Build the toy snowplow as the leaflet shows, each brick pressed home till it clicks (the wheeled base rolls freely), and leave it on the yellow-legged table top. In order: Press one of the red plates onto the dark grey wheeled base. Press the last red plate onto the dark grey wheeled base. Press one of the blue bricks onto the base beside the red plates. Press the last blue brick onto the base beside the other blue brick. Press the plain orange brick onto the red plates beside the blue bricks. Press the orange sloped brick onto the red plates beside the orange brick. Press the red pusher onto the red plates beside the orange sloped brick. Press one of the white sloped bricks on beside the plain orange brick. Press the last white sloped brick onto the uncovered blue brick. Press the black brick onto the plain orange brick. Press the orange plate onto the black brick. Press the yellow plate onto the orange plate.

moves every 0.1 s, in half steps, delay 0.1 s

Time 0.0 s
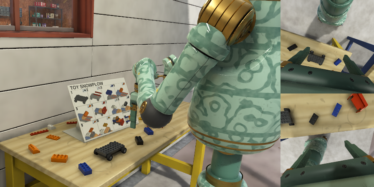C515 R542600570501600500546500589110e607565550 L508597502501600500454501411110e516562432

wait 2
R497498500501496502500
R494496499501490502500
R490496498504482502500
R485494497505474503500
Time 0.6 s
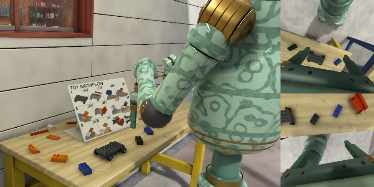C515 R541599570500600500542500591110e607565550 L508597502501600500454501411110e516562432

R481492495508466506500
R476490496511458507500
R472488494511452507500e490502498
R468484493514446507500e489500499
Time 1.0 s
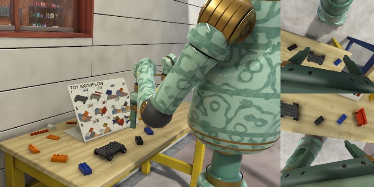C515 R536598570495600506517495598110e606565551 L508597502501600500454501411110e516562432

R461482491516438507500e489500499
R457478489519432508500e487500500
R453476484520426509500
R449472480526420510500
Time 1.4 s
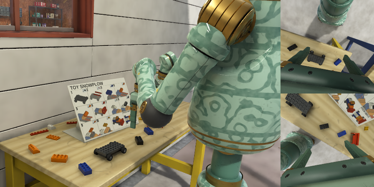C515 R528594568486598513472483594110e603565551 L508597502501600500454501411110e516562432

R444468476530416509500e487500500
R440464472533412509500e482500497
R436460467539406509500e483500498
R434452464546402511500e483498501
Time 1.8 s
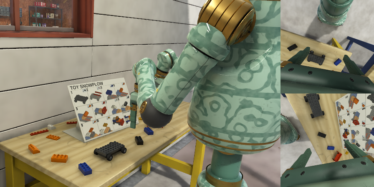C515 R516587562469593520425463554110e600564551 L508597502501600500454501411110e516562432

R430446459553400514500e480498501
R422438456561400514500e477496501
R415428454572398518500e473494502
R406412453586398522500e470492504
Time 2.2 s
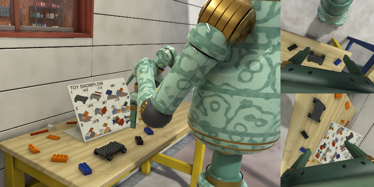C515 R500575554444580524417450474110e595564552 L508597502501600500454501411110e516562432

R396394453601402528500e461490506
R390376458610414536500e455486509
R391364463615430542500e454484510
R401358462615444548500e451480510
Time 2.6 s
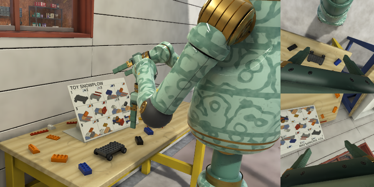C515 R478553545414546523468487406110e587561554 L508597502501600500454501411110e516562432

R413354455613454549500e451476510
R429356445613462552500e451472510
R441358429616466555500e449470511
R457370414616470555500e449468511
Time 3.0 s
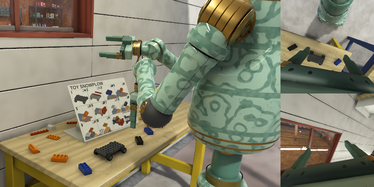C515 R461523535401497511490558419110e576556556 L508597502501600500454501411110e516561432

R474384400617474557500e451464510
R489402387617476559500e454460510
R503426378616476562500e455458509
R515450374616476565500
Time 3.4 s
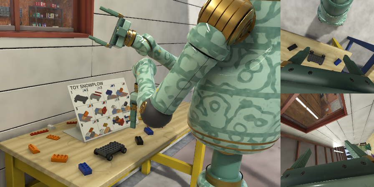C515 R456500513411463474466593484110e565548558 L508597502501600500454501411110e516562433

R524478379612478566500e457456507
R531504386609476566500
R537524397606474568500
R538546411604472570500e461448506
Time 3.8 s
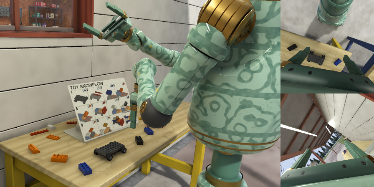C515 R461497488437466430426555540110e556539559 L508597502501600500454501411110e516562432

R538564430600468568500e464442509
R539576453598464565500
R538584474593462563500
R536588494588458560500
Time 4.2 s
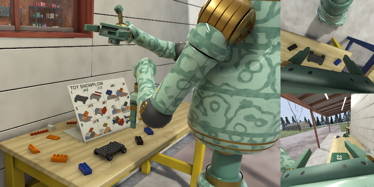C515 R469511474466502406407482533110e549529560 L508597502501600500454501411110e516562433

R531588513584454555500e474442503 L502498499
R528584534580452550500e477438506
R524576551578450544500
R518566566574450540500
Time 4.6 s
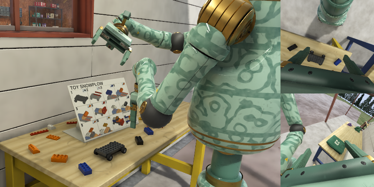C515 R475529478487549414421442479110e544518561 L508597502501600500454501411110e516562432

R513554575569452534500
R511544582564452527500
R506532586559454521500
R503520586555458517500
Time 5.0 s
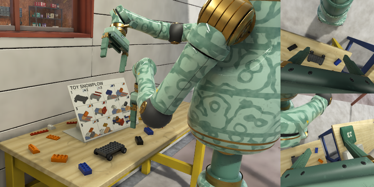C515 R478540494497582443452449429110e541508561 L508597502501600500454501411110e516562432

R499510584550462513500
R500502578545466510500
R499496571542468507500
R498492564537474503500
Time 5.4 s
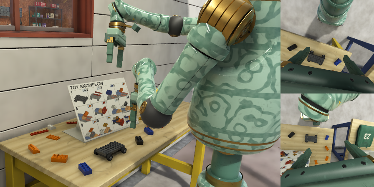C515 R477542511499597474479475406110e540500561 L508597502501600500454501411110e516562432

R496490555531478503500
R499490545524482501500
R499490537518486500500
R500492526514490501500
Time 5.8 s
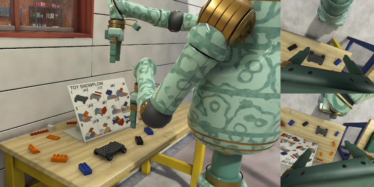C515 R477540522500600495494495400110e539495560 L508597502501600500454501411110e516562432

R500494516508494501500
hold
hold
hold
hold
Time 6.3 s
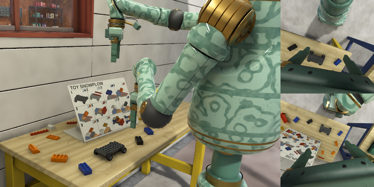C515 R477539525500600500498500400110e539493560 L508597502501600500454501411110e516562432

hold
hold
R503498497
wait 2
R500500500
hold
L496498498
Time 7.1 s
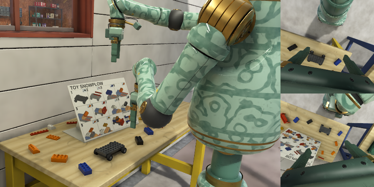C515 R477539525500600500498500400110e539493560 L508597502501600500454501411110e516562432

L484494493501500502500e481492490
L466486484501498504500e458484478
L446476472502498506500e435472465
L430466459502496509500e416460452
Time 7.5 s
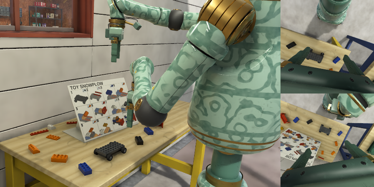C515 R477539525500600500498500400110e539493560 L503595500499600501455500411110e512560430

L420454447502496509500e406444440
L414446434501492507500e400426429
L414436421498490504500e403408420
L419428408497486503500e412396409
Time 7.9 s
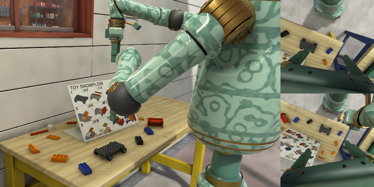C515 R477539525500600500498500400110e539493560 L486586488493600502459499409110e493549418

L429420398497480500500e428388401
L443418394497476497500e447386398
R502498499 L460420395498474494500e467388400
L477426403499474493500e486400408
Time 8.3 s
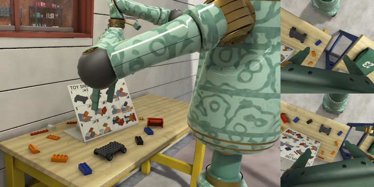C515 R477539525500600500498500400110e539493560 L472570467493600499472497404110e478527398

L488434414501474492500e501416413
L498446429501476492500e508432428
L502458446502482493500e512450446
L505472465501488494500e511468463
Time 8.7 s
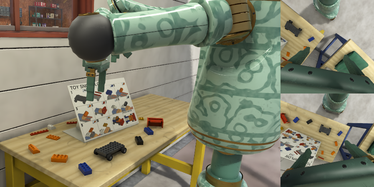C515 R477539525500600500498500400110e539493560 L470557450498600499489499401110e477509380

L503484482500492497500e506482482
Re500506500
hold
hold
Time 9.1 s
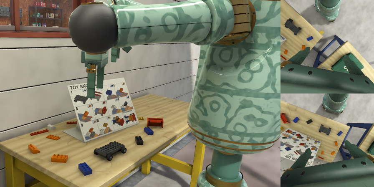C515 R477539525500600500498500400110e539493560 L470554447499600500494500400110e479504375

hold
hold
B502499496
B505499491
B509498485
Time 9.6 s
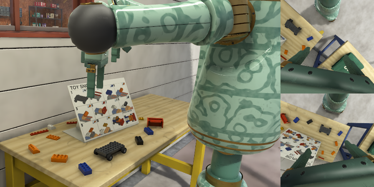C515 R477539526500600500497500400110e539494561 L470554448499600500493500400110e479504376

B512497481
B514496476
B516495471
B519494466
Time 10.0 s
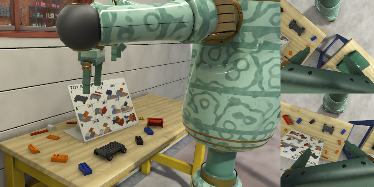C515 R477539536500600500492500400110e541494566 L465554458500600500487500401110e471505384

B522493462
B523493459
B525493457
L502498499 B526492454
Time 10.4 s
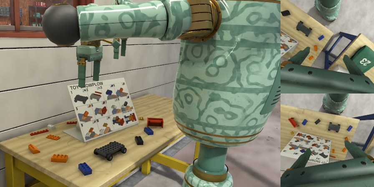C515 R480539554500600500480500402110e547494576 L459554479500600500476500403110e457505403

B527492453
B528491451
B528491451
B528491451
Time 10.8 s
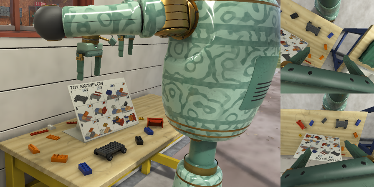C515 R486539576500600500467500406110e555494589 L455554504500600500463500407110e442504429

B528492452
B527492453
B526492455
B525492457
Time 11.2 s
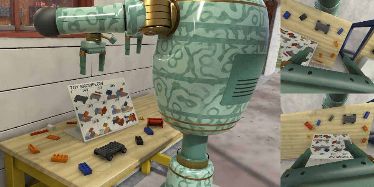C515 R494539597500600500454500411110e565494600 L454554530500600500450500413110e431504458

B523493459
B521494463
B519495467
B516495472
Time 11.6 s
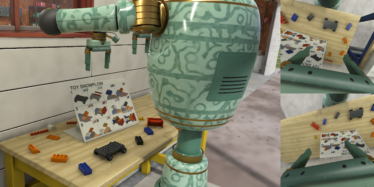C515 R504539614500600500444500417110e575494609 L456554552499600500441500420110e425504484

B513496477
B511497482
B508498487
B505499491
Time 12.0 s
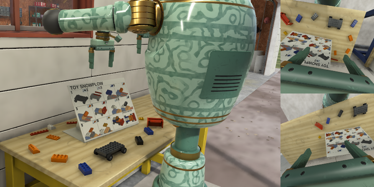C515 R510539622500600500439500421110e581494613 L458554563499600500436500423110e423504499

hold
hold
hold
hold
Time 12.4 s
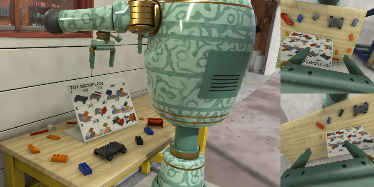C515 R511539623500600500438500421110e582494614 L459554565500600500435500424110e422504503

hold
hold
R502506499 L502504499
R502514499e500516503 L502514499e498506501
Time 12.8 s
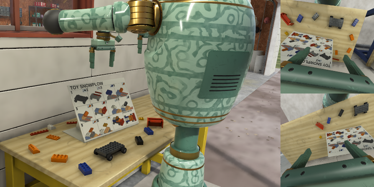C515 R511539624500600500438500421110e582494614 L459554565500600500435500424110e422504503

R500524500e500528503 L500524500e497514503
R500532500e498536504 L498532501e496524501
R500538500e499538506 L500538500e496530501
R500546500e501546507 L500546497e496536501
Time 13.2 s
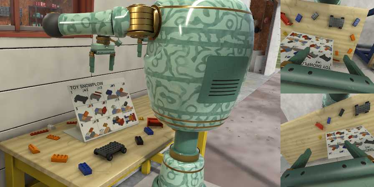C515 R511545623500600500438500421110e582499615 L459560565500600500435500424110e422507503

R500554500e501554507 L500554500e497542503
R500548500e501548507 L501548502e497540503
R500542500e501542507 L502542499e495538504
R502542499e499544508 L502542499e495540504
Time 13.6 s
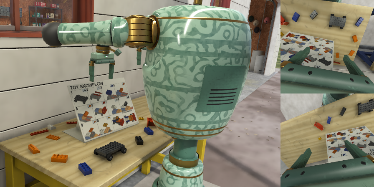C515 R511556624500600500438500421110e582509616 L459571565500600500435500424110e421516503

R500546497e499546508 L502544499e495542504
R500540500e499542508 L500540500e495538504
R500542500e499542508 L500542500e495538504
R502540499e500542510 L500542500e495540504
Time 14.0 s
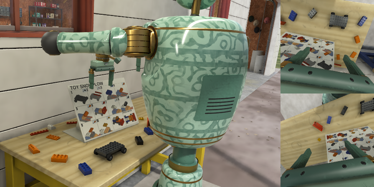C515 R511565624500600500438500421110e582518618 L459580565500600500435500424110e420524504

R502540499e500540510 L500540500e495540504
R500538500e500538510 L499538498e495538504
R500540500499500498500e499540511 L499538498e495538504
R502542499e499544511 L502542499499500498500e494542505
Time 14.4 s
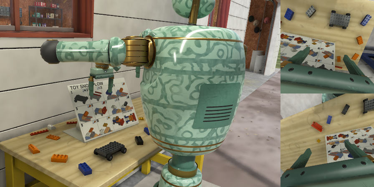C515 R511574624500600500438500421110e582527620 L458589565499600500435500424110e419532505

R502546499e500546513 L503544500e495544507
R500542500e502542512 L500544500e494544505
R500542500e500542513 L500544500e494542505
R502544499e501544514 L500544500e494542505
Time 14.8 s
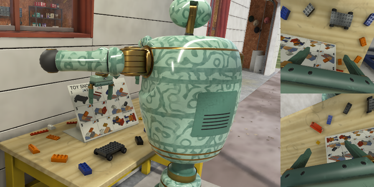C515 R511583624500600499438500421110e582536622 L459598565500600500435500424110e418541506

R502546499e501546514 L502544499e494544505
R500540500e501540514 L502540499e494542505
R500540500e501540514 L502540499e492542506
R502544499e500542516 L502544499e492544506
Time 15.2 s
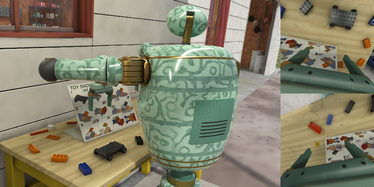C515 R511592624500600499438500421110e582545625 L459607565500600500435500424110e416550507

R502544499e500544516 L500544500e492546506
R500542500e500542516 L500544500e492544506
R499544498e500542516 L500544497e492544506
R500544497e500542516 L500542497e492544506
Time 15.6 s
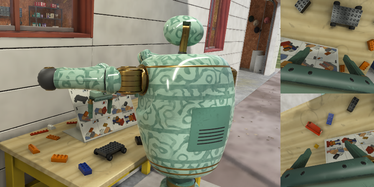C515 R511601624500600499438500421110e582554629 L459616565500600500435500424110e415559508

R502538499e501538517 L502538499e492542506
R502530499e501532517 L500532500501500502500e491538508
R502522499e500522516 L502522499e492530506
R502512499501500502500 L502512499e495518504
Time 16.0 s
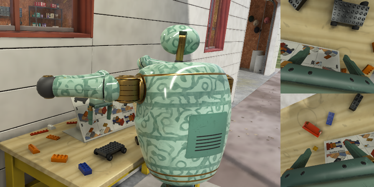C515 R511609624500600499438500421110e582562632 L459624565499600500435500424110e413568509

hold
hold
R500502497
hold
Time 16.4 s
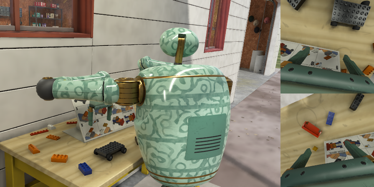C515 R511610623499600500438500421110e582563633 L459625565499600500435500424110e412570509

hold
L494496487497494497460
L486490473495484494460
L472484450493468488460
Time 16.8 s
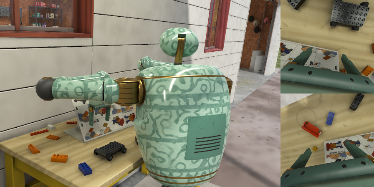C515 R511610623500600500438500421110e582563633 L458624564501600499437500422081e412570508

L464478434489452480473
L458472424487442475500
L458470424489436471500
L454472432493434469500
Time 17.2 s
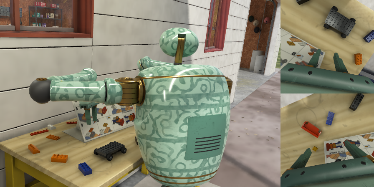C515 R511610623500600500438500421110e582563633 L450619550517598494468500405043e414567489

L447478442495434468500
L436488467499434467500
L429498496504434468500
L430510532509434470500
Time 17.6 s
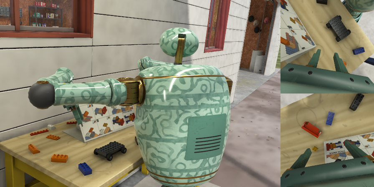C515 R511610623500600500438500421110e582563633 L438615541540591507516500401043e422564466

L438520559510434471500
L441526580514436473500
L442530590518440478500
L436534595516452484500
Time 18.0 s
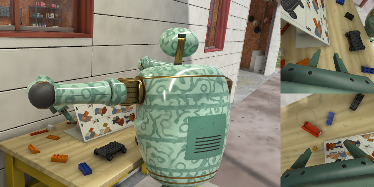C515 R511610623500600500438500421110e582563633 L425620554549580535559499419043e422565466

L431538599511468491500
L430542604507486496500
L434544606503496500500e465522617
L451540613
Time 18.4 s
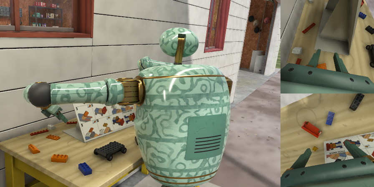C515 R511610623500600500438500421110e582563633 L410628574546574549574499433043e416568480

L468530622
L501522627
L528510628e507530609
L549504623e513530598
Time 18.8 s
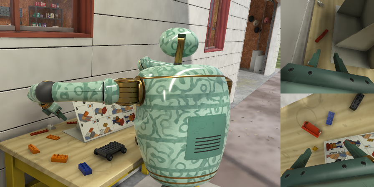C515 R511610623500600500438500421110e582563633 L405634599546574549574499433043e412573507

L559506612
L549518584
L533532553
L518532524
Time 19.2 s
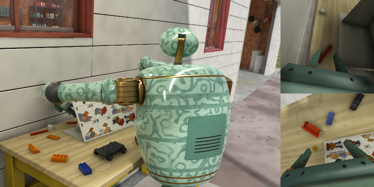C515 R511610624500600500438500421110e582563633 L414637618545574549574499433043e416578525

L508522509
L504512502
hold
hold
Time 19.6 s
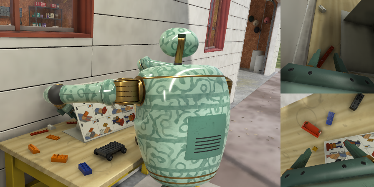C515 R511610623500600500438500421110e582563633 L415641621545574549574500433043e417581529

L502498499
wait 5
L502498499
hold
L502498499
hold
hold
L501504502
L504512505
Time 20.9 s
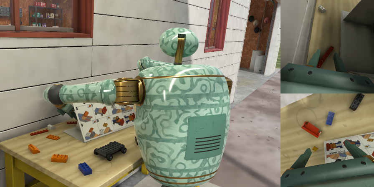C515 R511610623500600500438500421110e582563633 L416641621545574549574500433043e417581529

L504522505
L504526502e507524505
L503522500e507524502
L500514500e506518501
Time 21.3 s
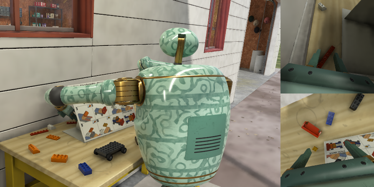C515 R511610623500600500438500421110e582563633 L416645621545574549574500433043e418584530

L500506500
hold
hold
L502498499501500502460
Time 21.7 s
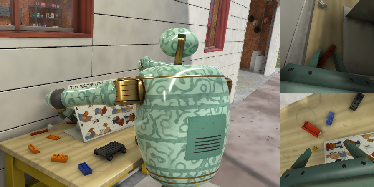C515 R511610623500600500438500421110e582563633 L416648622545574549574500433043e419586530

L502498499501500502460
L499498498500500500477
hold
L500498500
